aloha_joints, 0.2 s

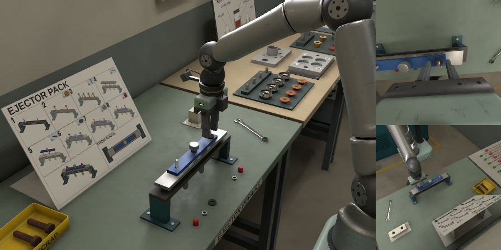R joints 42 26 34 104 -18 55 -1, 516 -132 143, 0 0 -100, 0 -100 0, 38. Torso joints 516. Camera 11 841 795, 44 -74 -50, -86 -52 1
[0.734, 0.462, 0.591, 1.810, -0.306, 0.967, -0.011, 0.34, 0.516]

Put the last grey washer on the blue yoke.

[0.741, 0.431, 0.601, 1.792, -0.282, 1.010, -0.026, 0.34, 0.516]
